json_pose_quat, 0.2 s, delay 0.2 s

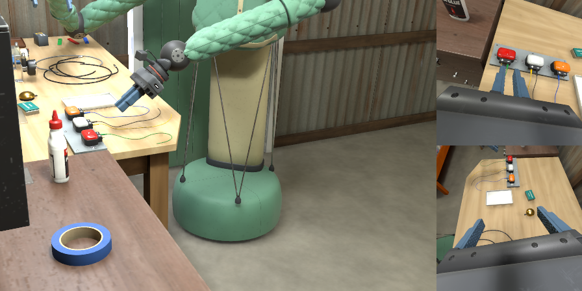R 612 -520 281, 60 48 -63, 72 -67 18, 110. L 1004 -94 107, 52 -58 -62, -75 -67 0, 16. Camera 2383 536 668, -89 -22 -41, -26 96 5
{"right": {"position": [0.612, -0.520, 0.281], "rotation": [0.094, -0.814, -0.394, -0.417], "gripper": 0.110}, "left": {"position": [1.004, -0.094, 0.107], "rotation": [0.177, 0.822, -0.368, 0.398], "gripper": 0.016}}

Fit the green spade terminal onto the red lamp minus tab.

{"right": {"position": [0.613, -0.520, 0.280], "rotation": [0.094, -0.813, -0.394, -0.417]}, "left": {"position": [0.996, -0.085, 0.126], "rotation": [0.177, 0.822, -0.369, 0.395]}}
